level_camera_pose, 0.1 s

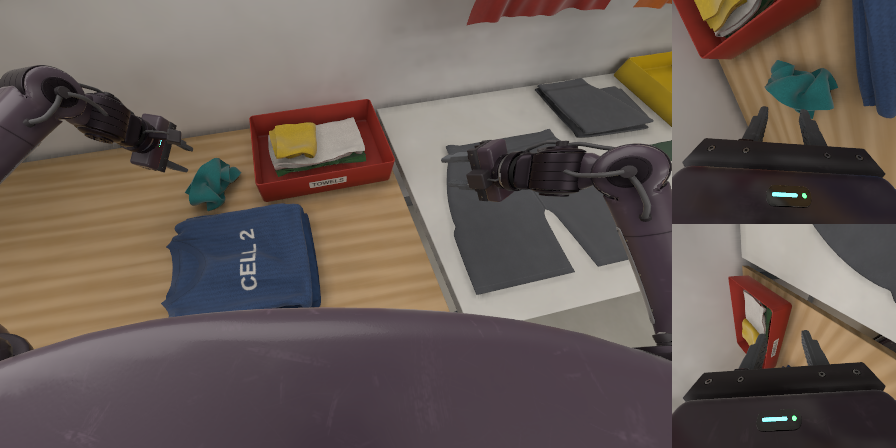R 263 477 387, -41 71 58, 41 71 -58, 50. L -385 516 461, 11 92 38, -20 40 -89, 45. Base. Head 0 62. Camera 677, 0 88 47, 100 0 0
R566619347459571558541571442050 L404629365511592538480540411045 B500500500 E500500

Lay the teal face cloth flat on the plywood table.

L396633364510594532474533409045
